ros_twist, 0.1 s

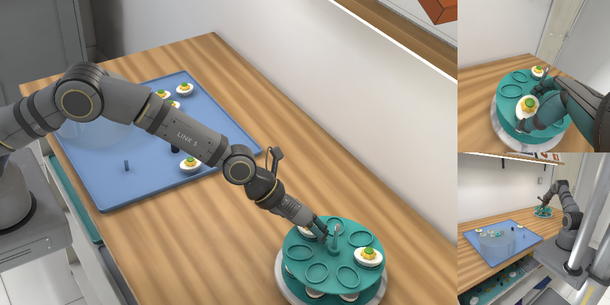R 593 -363 94, 45 10 -89, 24 -97 1, 57, tips 12 4 105, 20 74 106, 5 74 106. Base. Camera 12 -1044 1021, 38 67 -64, 87 -50 0

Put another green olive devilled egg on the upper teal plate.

twist: {linear: {x: 0.000, y: 0.000, z: 0.006}, angular: {x: 0.00, y: 0.00, z: 0.00}}
gripper: {position: 0.062}
thumb: {thumb_x: 0.000, thumb_y: 0.000, thumb_z: 0.000}
index: {index_x: 0.000, index_y: 0.000, index_z: 0.000}
middle: {middle_x: 0.000, middle_y: 0.000, middle_z: 0.000}
cmd_vel: {linear: {x: 0.000, y: 0.000}, angular: {z: 0.00}}
